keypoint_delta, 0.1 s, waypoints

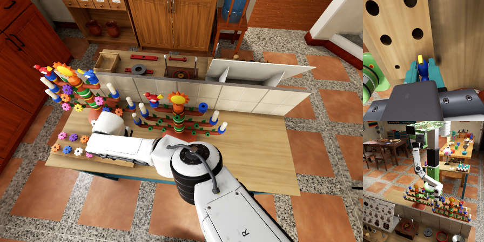R -237 674 213, 0 100 0, 16 0 99, 22. Base. Head 20 63. Camera 721, 0 89 45, 100 0 0

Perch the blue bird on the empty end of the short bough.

R520450490501500505499500495 E502497
